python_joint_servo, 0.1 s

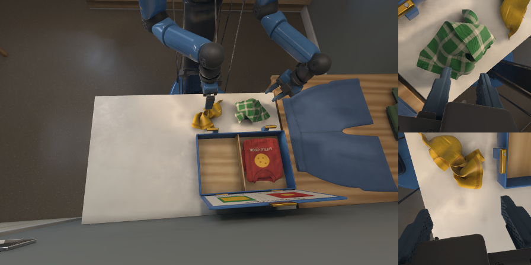R joints -26 -12 127 0 -112 -58, 330 -95 237, 4 2 -100, 99 -10 4, 94. L joints 15 -9 110 22 -109 -64, 357 206 175, -5 -38 -92, -82 -52 26, 36. Torso joints 837. Base. Camera 690 -271 947, -29 14 -95, 25 97 7
right.servo_j([-0.447, -0.203, 2.213, 0.002, -1.963, -1.021])
right.gripper.move(0.094)
left.servo_j([0.256, -0.160, 1.923, 0.388, -1.895, -1.122])
left.gripper.move(0.036)
torso.move(0.837)
base.move(0.000, 0.000, 0.000)

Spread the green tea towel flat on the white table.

left.servo_j([0.297, -0.149, 1.862, 0.443, -1.896, -1.041])
